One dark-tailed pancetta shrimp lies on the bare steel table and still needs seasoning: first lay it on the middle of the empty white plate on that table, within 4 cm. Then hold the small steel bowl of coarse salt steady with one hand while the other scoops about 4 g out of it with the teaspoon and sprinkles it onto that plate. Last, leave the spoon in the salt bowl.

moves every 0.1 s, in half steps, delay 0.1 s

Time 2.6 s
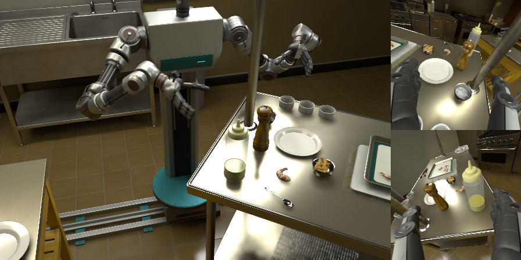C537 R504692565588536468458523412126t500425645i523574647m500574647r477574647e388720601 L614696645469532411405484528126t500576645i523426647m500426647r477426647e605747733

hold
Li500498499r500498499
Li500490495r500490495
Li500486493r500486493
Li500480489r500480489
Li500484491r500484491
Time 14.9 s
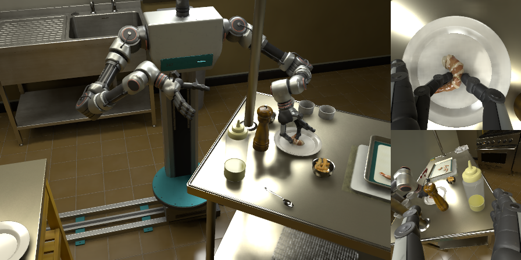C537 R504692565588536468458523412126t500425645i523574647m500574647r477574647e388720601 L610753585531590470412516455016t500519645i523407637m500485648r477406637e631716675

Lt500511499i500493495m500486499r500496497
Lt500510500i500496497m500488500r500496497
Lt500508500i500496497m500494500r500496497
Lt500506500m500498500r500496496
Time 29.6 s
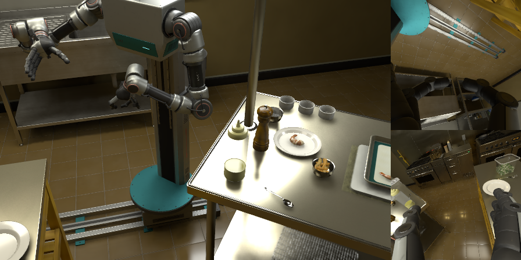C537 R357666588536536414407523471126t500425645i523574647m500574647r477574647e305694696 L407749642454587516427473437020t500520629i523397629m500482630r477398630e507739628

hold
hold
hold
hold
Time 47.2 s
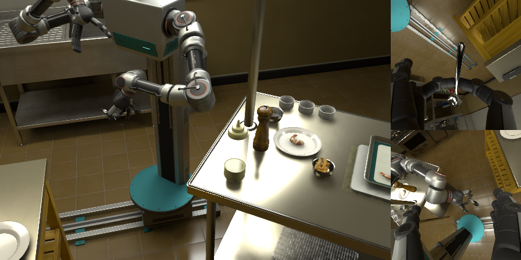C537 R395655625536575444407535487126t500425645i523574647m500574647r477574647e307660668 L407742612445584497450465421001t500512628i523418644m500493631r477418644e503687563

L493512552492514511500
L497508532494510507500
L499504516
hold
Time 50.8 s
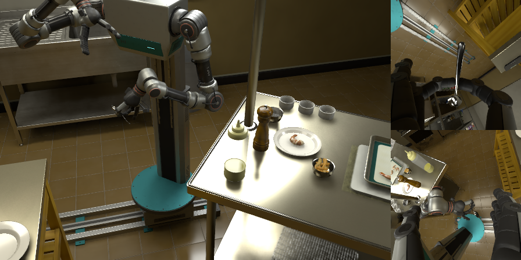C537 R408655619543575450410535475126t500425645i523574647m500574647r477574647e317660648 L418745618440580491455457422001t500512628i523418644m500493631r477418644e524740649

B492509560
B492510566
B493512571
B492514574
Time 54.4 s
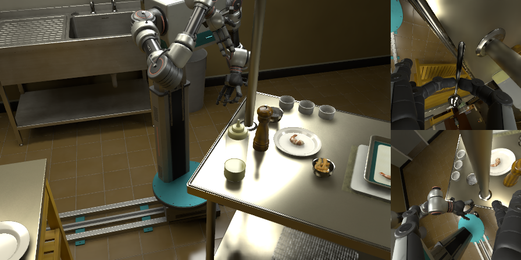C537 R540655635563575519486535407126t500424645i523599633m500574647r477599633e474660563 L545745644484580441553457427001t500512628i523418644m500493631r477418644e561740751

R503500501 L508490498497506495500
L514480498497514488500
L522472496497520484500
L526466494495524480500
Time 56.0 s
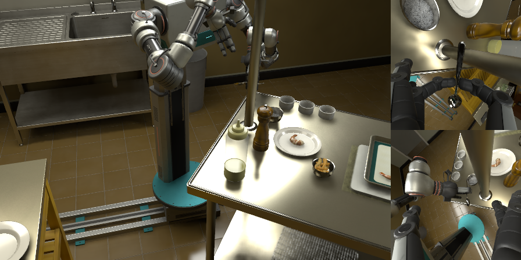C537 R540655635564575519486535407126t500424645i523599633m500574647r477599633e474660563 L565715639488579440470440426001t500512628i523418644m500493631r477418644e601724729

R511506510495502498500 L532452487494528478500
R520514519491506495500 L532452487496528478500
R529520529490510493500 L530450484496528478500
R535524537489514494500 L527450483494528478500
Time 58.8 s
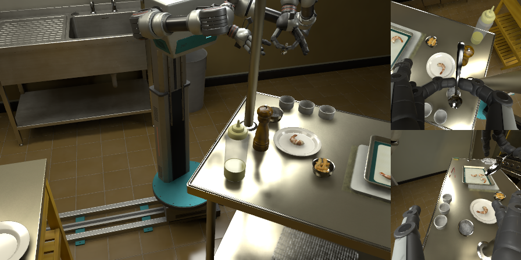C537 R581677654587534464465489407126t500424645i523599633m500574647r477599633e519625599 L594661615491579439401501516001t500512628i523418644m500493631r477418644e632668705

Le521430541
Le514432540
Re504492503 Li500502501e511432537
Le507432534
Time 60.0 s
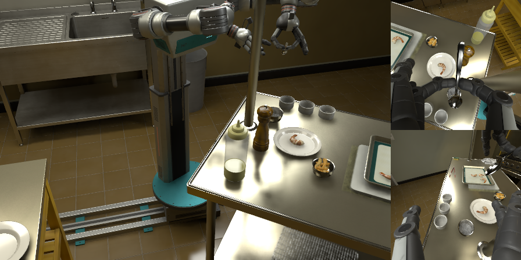C537 R581677654587534464465489407126t500424645i523599633m500574647r477599633e519625600 L594661615491579439401501516001t500513629i523421645m500493630r477418644e638640720

R500512500e499514498 L500510500e499506503
R500520500e499524498 L500520500e499518503
R500528500e499532498 L500530500e500530500
R502536499e500536500 L500538500e500536500
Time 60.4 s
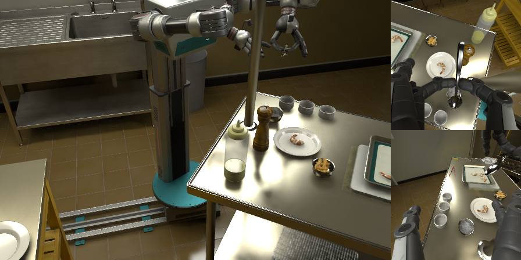C537 R580681655587534464465489407126t500424645i523599633m500574647r477599633e519628599 L594665615491579439401501516001t500513629i523421645m500493630r477418644e638642720

R502546499e500542500 L500546500e501542502
R500552500e503548501 L500552500e501548502
R498548501e503546501 L500546500e501546502
R500544500e500542500 L500542500e501542502
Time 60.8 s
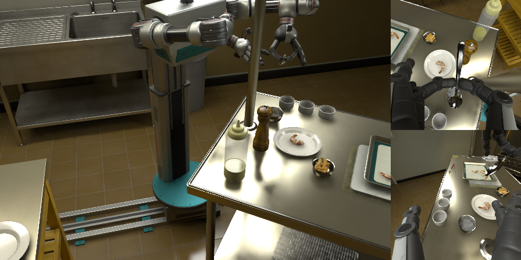C537 R581691655587534464465488407126t500424645i523599633m500574647r477599633e519637600 L594675615491579439401501516001t500513629i523421645m500493630r477418644e638651720

R500542500e500542500 L500542500e501542502
R500542500e500542500 L500542500e501542502
R500542500e500542500 L500542500e500542500
R500540500e499540498 L500540500e500542500
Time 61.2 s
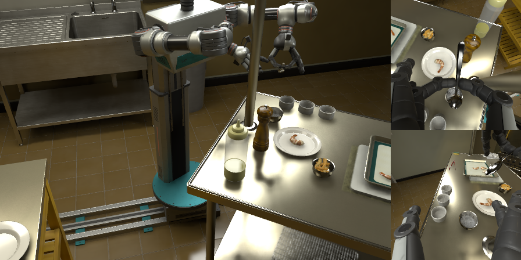C537 R581702654587534464465489407126t500424645i523599633m500574647r477599633e519649600 L594686615491579439401501516001t500513629i523421645m500493630r477418644e638662720

R500540500e500540500 L500540500e500542500
R500540500e500540500 L500540500t500496498i500501500m500506497e501540502
R500538500e500540500 L500538500e500540500
R500536500e499538498 L500536500e500538500
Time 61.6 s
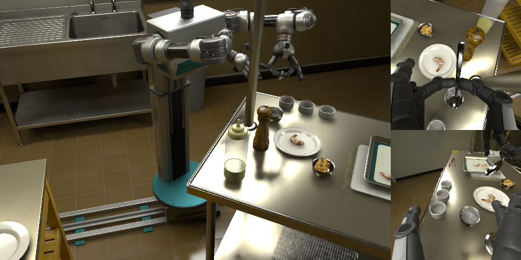C537 R581709654587534464465489407126t500424645i523599633m500574647r477599633e519655600 L594693615491579439401501516002t500513629i523422645m500493630r477418644e638669720

R500538500e500538500 L500536500e500538500
R500540500e500540500 L500540500e501538502
R500540500e500538500 L500540500e501540502
R500536500e500536500 L500536500e500538500
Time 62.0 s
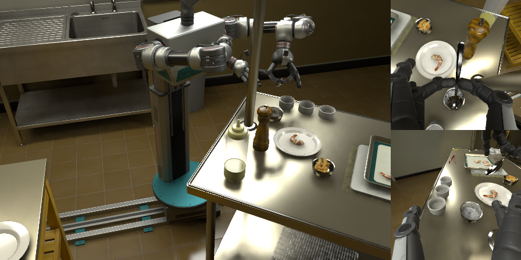C537 R581719654587534464465489407126t500424645i523599633m500574647r477599633e519666600 L594703615491579439401501516002t500513629i523422645m500493631r477418644e638680720

R500534500e500536500 L500534500e500536500
R500536500e500538500 L500536500e501536502
R500538500e500538500 L500538500e501538502
R500538500e500538500 L500538500e501538502
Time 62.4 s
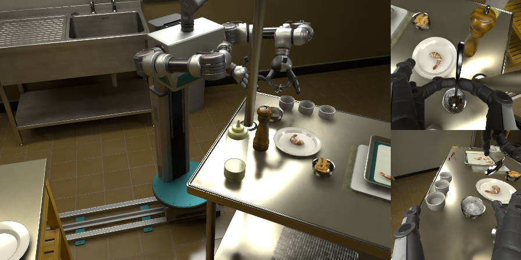C537 R581726654587534464465489407126t500424645i523599633m500574647r477599633e519672600 L594710615491579439401501516002t500513629i523422645m500493631r477418644e638686720

R500536500e500536500 L500536500e500536500
R500536500e500536500 L500536500e500536500
R500536500e500536500 L500536500e500536500
R500536500e500536500 L500534500e500536500
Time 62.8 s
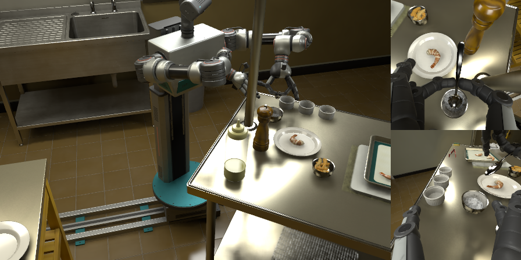C537 R581735654587534464465489407126t500424645i523599633m500574647r477599633e519682600 L594719615491579439401501516002t500513629i523422645m500493631r477418644e638696720

R500534500e498534501 L500532500e500534500
R500528500e496532500 L500530500e500534500
R500520500e496526497 L500522500e500528500
R500510500 L500510500
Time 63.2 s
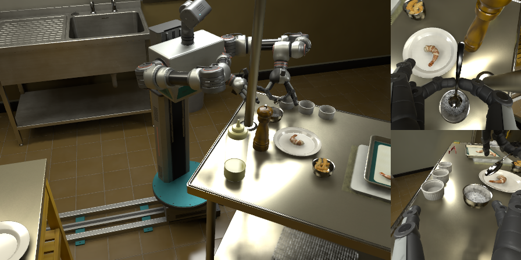C537 R581741654587534464465489407126t500424645i523599633m500574647r477599633e519689599 L594725615491579439401501516002t500513629i523422645m500493631r477418644e637703720

hold
hold
hold
hold
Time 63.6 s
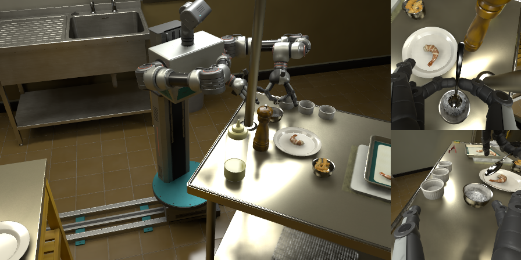C537 R581741655587534464465489407126t500424645i523599633m500574647r477599633e519689599 L594725615491579439401502516002t500513629i523422645m500493631r477418644e638703720

R507506492
R517512483
R525516473
R528520465499498498500
R523518460
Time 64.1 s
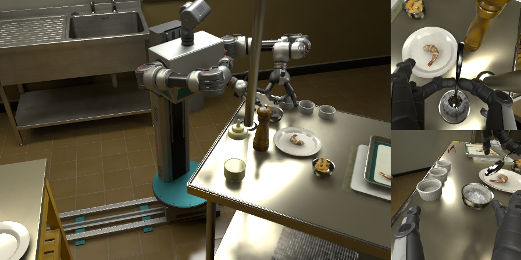C537 R584743651587534464465488407126t500424645i523599633m500574647r477599633e518690597 L594725615491579439401502516002t500513629i523422645m500493631r477418644e638703720

R516516459500500500500t500503500m500498500
R514514460t500508500m500495500
R514512465t500505500
R513512467t500504500m500496500
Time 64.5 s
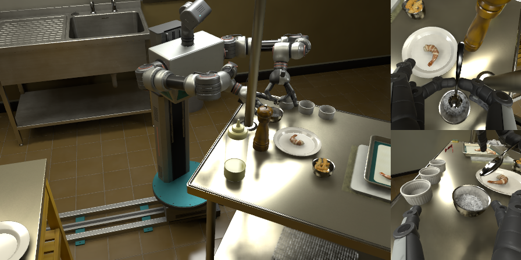C537 R589747642587533464466488407123t500429645i523599633m500570647r477599633e513692591 L594725615491579439401502516002t500513629i523422645m500493631r477418644e638703720

R513512472t500505500m500494500
R512510474t500510500m500489500
R510508480t500510500m500489500
R509506482t500508499m500491499
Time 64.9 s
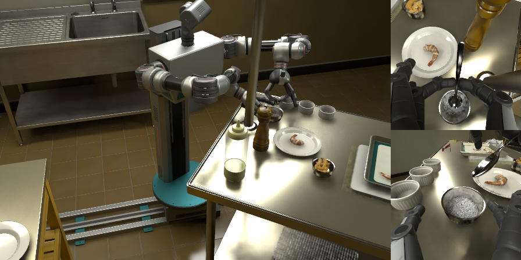C537 R592749636587533464466488407107t500436646i523599633m500561647r477599633e510693588 L594725615491579439401501516002t500513629i523422645m500493631r477418644e638703720

R508506485t500506499m500503499
R507506486t500505500m500506500
R506504489t500506500
R504502494t500507500
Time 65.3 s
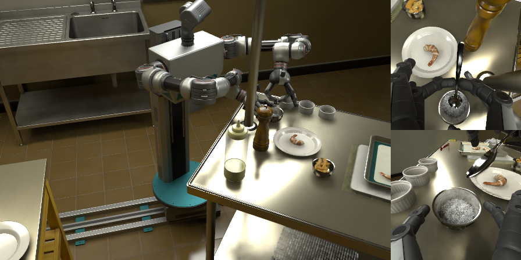C537 R593751633587533464466488407099t500443645i523599633m500560647r477599633e509694586 L594725615491579439401501516002t500513629i523422645m500493631r477418644e638703720

R501502497t500508500
Rt500508500
hold
hold
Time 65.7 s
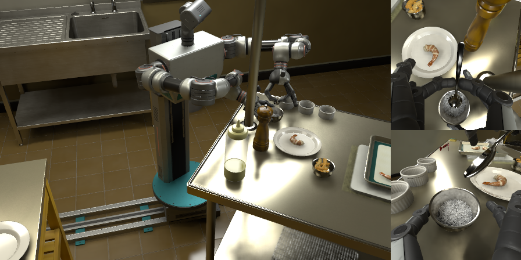C537 R594751632587533464466488407095t500450645i523599633m500563647r477599633e509694586 L594725615491579439401501516002t500513629i523422645m500493631r477418644e638703720

hold
Rt500503500
Rt500494500i500503497m500496501r500503497
Rt500496500i500501499m500491501r500501499
Rt500497500i500498502m500491501r500498502
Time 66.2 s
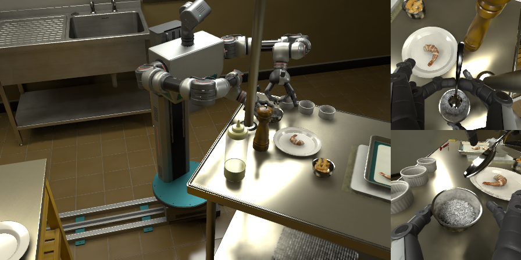C537 R594751632587533464466488407092t500452645i523598633m500562647r477598633e509694586 L594725615491579439401501516002t500513629i523422645m500493631r477418644e638703720

Ri500497502m500493501r500497502
Ri500506495m500500499r500506495
Rt500505500m500496499
Rm500492499
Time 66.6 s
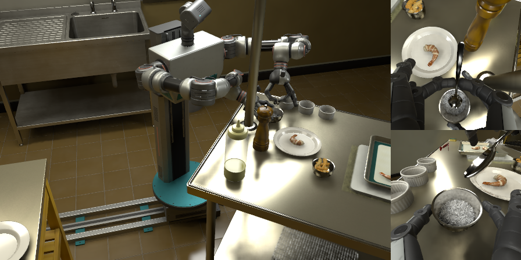C537 R594751632587533464466488407087t500450645i523598633m500555648r477598633e509694586 L594725615491579439401501516002t500513629i523422645m500493631r477418644e638703720

Rt500501499m500490499
Rm500496500
Rt500497500
Rt500502500i500498502m500495500r500498502 L503508501498494501500
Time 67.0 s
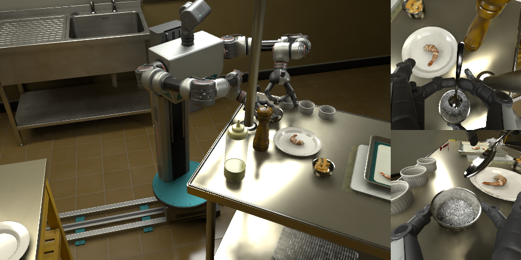C537 R594751632587533464466488407079t500451645i523602629m500548647r477602629e509694586 L594725615491579439401501516002t500513629i523422645m500493631r477418644e638703720

Rt500504500i500494505m500492500r500494505 L505518502496488502500
Rt500505500i500493506m500492500r500493506 L510530502495480503500
Rt500506500i500493505m500493500r500493505 L512542501492474502500
Ri500494504m500493500r500494504 L510550502487478501500
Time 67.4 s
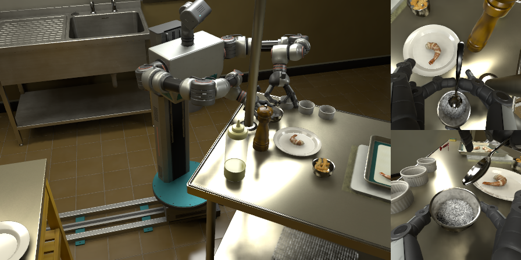C537 R594751632587533464466488407076t500452645i523598633m500546647r477598633e509694586 L595729615496577436400501507002t500513629i523422645m500493631r477418644e638704722

Ri500496503r500496503 L506554504480486500500
Ri500494504r500494504 L504550509478492499500
Ri500493504r500493504 L500542513479498499500
Ri500496503r500496503 L498532514487500500500
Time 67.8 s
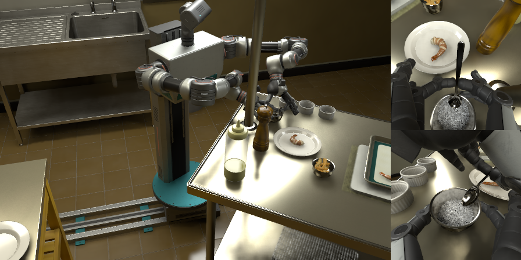C537 R594751632587533464466489407076t500452645i523591638m500546647r477591638e509694586 L597741616504567425400500495002t500513629i523422645m500493631r477418644e639713730

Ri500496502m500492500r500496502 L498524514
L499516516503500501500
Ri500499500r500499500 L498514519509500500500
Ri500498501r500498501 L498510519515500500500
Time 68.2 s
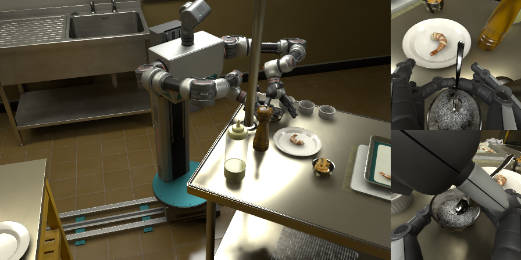C537 R593751632587533464466489407076t500452645i523586641m500546647r477586641e509694586 L597745619503565424400500495001t500512629i523422645m500493631r477418644e639714734

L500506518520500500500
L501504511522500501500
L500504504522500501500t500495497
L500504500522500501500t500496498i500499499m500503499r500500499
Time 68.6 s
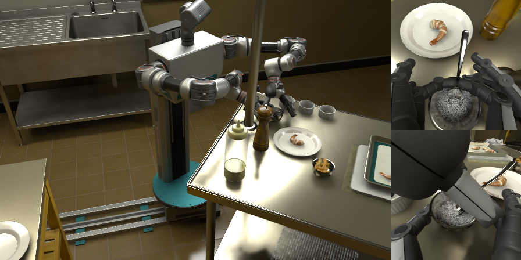C537 R594751632587533464466488407076t500452645i523585642m500546647r477584642e509694586 L597747623503575434400500495000t500511628i523422645m500495630r477418644e639712730

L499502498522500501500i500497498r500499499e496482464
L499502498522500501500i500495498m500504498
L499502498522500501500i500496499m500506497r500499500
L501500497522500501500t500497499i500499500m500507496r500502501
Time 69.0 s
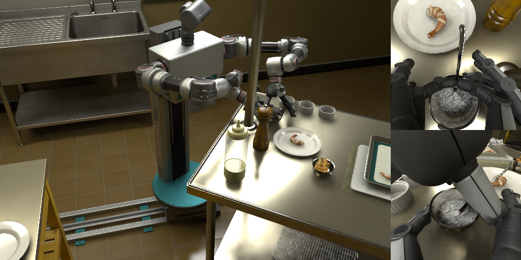C537 R594751632587533464466488407076t500452645i523585642m500546647r477584642e509694586 L596748623503585447400500495000t500510628i523419643m500494631r477417643e638709722

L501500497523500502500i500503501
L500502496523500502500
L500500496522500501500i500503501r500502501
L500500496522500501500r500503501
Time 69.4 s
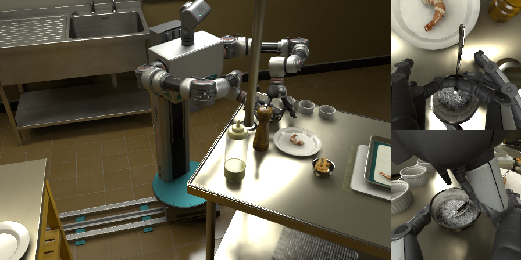C537 R594751632587533464466489407076t500452645i523585642m500546647r477584642e509694586 L597748622501592461400499495000t500510628i523420644m500495631r477419644e637707716

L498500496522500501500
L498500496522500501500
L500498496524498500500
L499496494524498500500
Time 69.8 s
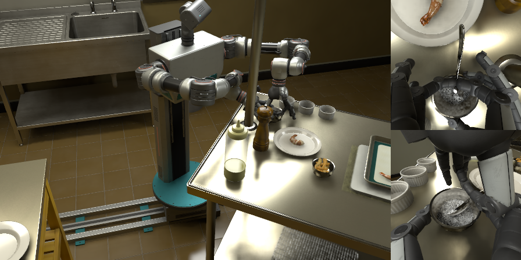C537 R594751631587533464466489407076t500452645i523586641m500546647r477584642e509694586 L596748622500597476400499496000t500510628i523421644m500494631r477422645e635705708

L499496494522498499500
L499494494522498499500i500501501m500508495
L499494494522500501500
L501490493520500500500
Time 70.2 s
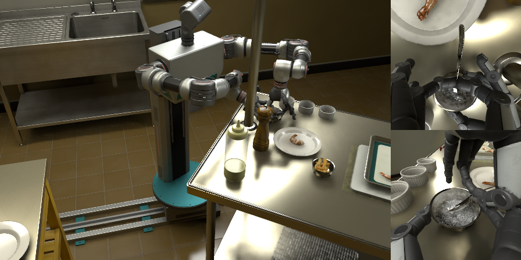C537 R594751632587533464466489407076t500452645i523586641m500546647r477584642e509694586 L597747622499600495400499495000t500510628i523422645m500494631r477423645e631702698

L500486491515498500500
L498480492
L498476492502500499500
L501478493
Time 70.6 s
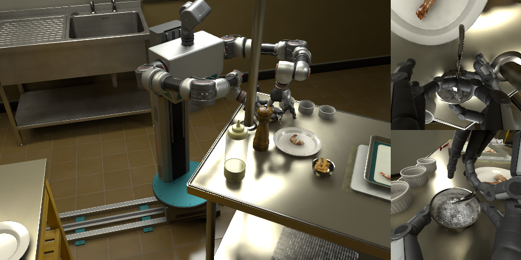C537 R594751632587533464466489407076t500452645i523585642m500546647r477584642e509694586 L596744620499600504400499495000t500510628i523422645m500494631r477423645e628699693

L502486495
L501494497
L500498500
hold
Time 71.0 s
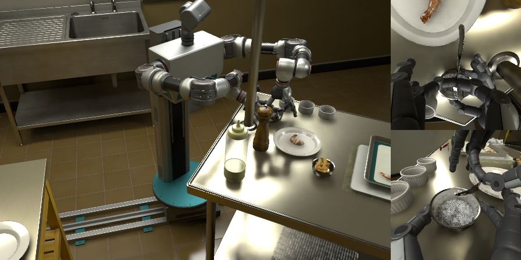C537 R594751632587533464466488407076t500452645i523585642m500546647r477584642e509694586 L597741619499600504400500495000t500510628i523422645m500494631r477423645e628698692

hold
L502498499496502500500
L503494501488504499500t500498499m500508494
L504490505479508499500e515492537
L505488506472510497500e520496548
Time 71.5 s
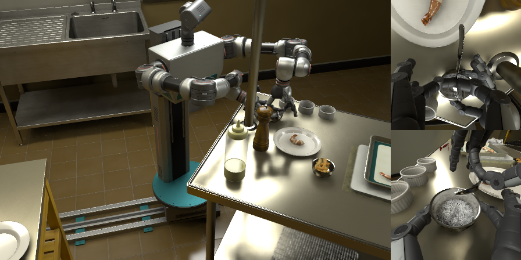C537 R594751631587533464466489407076t500452645i523585642m500546647r477584642e509694586 L597740619500600498400500497000t500510628i523422645m500495631r477423645e630697697

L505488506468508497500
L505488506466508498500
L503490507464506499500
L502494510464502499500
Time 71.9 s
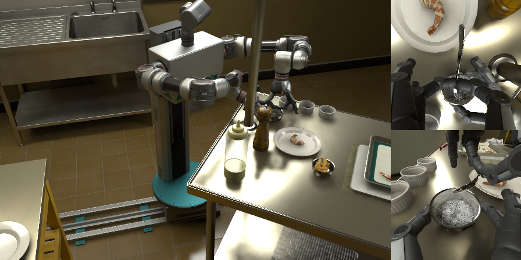C537 R594751632587533464466489407076t500452645i523585642m500546647r477584642e509694586 L598737620501597474400503504000t500510628i523422645m500495631r477423645e635699709

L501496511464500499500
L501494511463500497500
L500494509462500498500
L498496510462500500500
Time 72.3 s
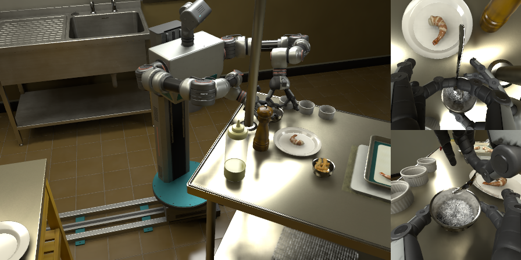C537 R594751632587533464466489407076t500452645i523585642m500546647r477584642e509694586 L598736621503586449400505503000t500510628i523422645m500495631r477423645e638704723

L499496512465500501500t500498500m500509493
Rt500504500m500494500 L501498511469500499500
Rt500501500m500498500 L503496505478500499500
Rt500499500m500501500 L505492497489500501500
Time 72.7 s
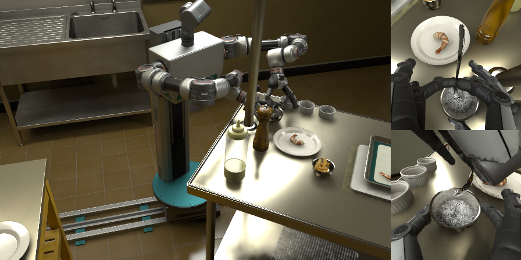C537 R594751632587533464466488407076t500452645i523585642m500546647r477584642e509694586 L598735623504572431400507502000t500510628i523422645m500495631r477423645e639708733

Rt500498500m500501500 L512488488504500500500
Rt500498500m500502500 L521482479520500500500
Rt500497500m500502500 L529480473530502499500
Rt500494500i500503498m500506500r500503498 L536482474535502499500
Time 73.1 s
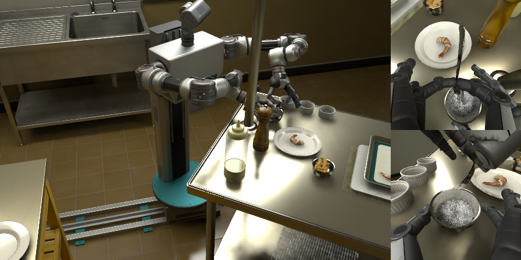C537 R594751632587533464466488407080t500451645i523585642m500548647r477584642e509694586 L602732620503575434400507502000t500510628i523422645m500495631r477423645e639705728

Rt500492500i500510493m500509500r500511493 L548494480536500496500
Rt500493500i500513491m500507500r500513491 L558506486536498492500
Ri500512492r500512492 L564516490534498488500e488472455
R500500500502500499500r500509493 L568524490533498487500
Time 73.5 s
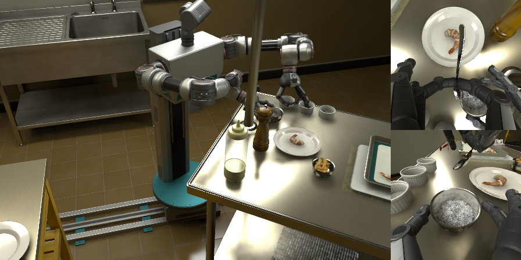C537 R594751632587533464466488407093t500444645i523592637m500555647r477592637e509694586 L611731617505588454400508504000t500510628i523422645m500495631r477423645e637701719

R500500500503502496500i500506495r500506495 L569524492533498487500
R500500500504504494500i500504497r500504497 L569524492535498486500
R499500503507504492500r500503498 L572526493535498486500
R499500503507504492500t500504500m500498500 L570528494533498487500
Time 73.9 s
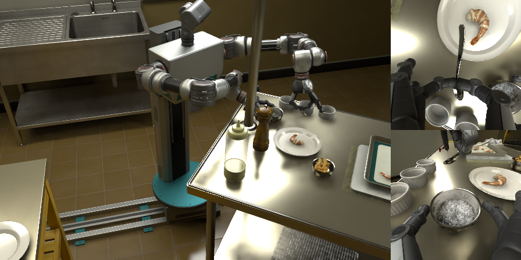C537 R594751632587531463463492407096t500443645i523602630m500556647r477602630e509696586 L628737616515597481402516507000t500510628i523422645m500495631r477423645e633697705

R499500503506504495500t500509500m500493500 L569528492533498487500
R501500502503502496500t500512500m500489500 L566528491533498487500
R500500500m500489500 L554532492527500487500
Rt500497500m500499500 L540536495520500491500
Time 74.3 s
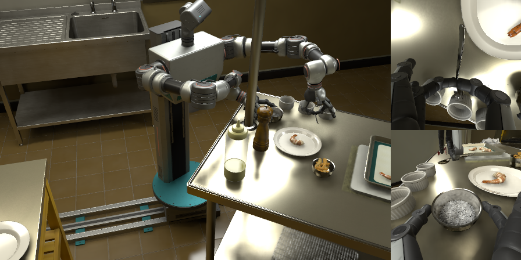C537 R594751632588530462461497408084t500449645i523603629m500551647r477602630e510698586 L641743615522598503403521510000t500510628i523422645m500495631r477423645e629696695

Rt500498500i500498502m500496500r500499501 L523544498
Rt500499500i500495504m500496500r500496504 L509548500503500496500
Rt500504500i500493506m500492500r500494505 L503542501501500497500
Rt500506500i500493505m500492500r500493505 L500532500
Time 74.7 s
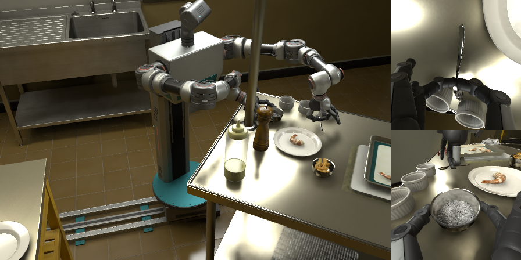C537 R593751632588529462461497408079t500449645i523601631m500546647r477601631e509698586 L647752614526596513404524512000t500510628i523422645m500495631r477423645e626699690

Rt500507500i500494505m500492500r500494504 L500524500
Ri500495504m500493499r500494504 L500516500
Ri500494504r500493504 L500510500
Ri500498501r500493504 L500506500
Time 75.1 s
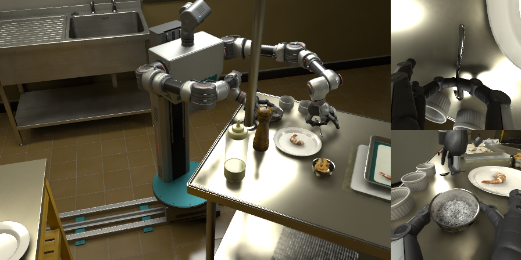C537 R594751632588529462461497408076t500451645i523593637m500544647r477592637e509698586 L647758614526596513404525512000t500510628i523422645m500495631r477423645e627702690

Rm500492500r500493504 L500506500
Ri500499501 Lt500499500m500508494
Ri500496502 Lm500503498
Lt500501500m500499500
